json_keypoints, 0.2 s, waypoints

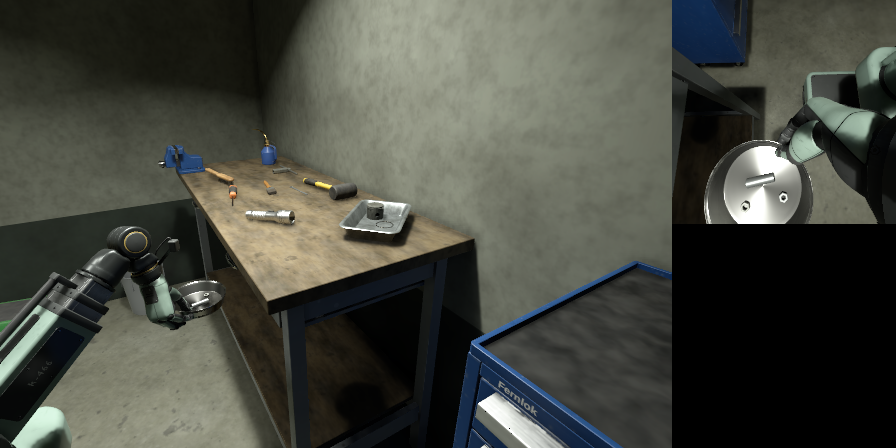R 440 180 510, 53 40 -75, -29 -75 -60, 0, tips 16 42 124, 20 54 126, 4 54 125, -12 49 122. Camera 401 -650 1041, 46 81 -37, 87 -50 -1
{"arm": {"points": [376.4, 132.8, 600.6, 442.7, 187.9, 516.5, 436.9, 172.9, 504.5], "thumb": [15.8, 41.9, 124.0], "index": [20.4, 54.1, 125.5], "middle": [3.6, 54.0, 124.8], "ring": [-12.3, 49.3, 121.8]}}

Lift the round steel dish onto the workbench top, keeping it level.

{"arm": {"points": [375.9, 132.2, 604.2, 442.5, 187.8, 520.6, 436.7, 173.0, 508.5], "thumb": [21.2, 71.2, 108.9], "index": [19.8, 37.9, 117.4], "middle": [4.6, 44.2, 119.9], "ring": [-12.4, 47.6, 120.8]}}
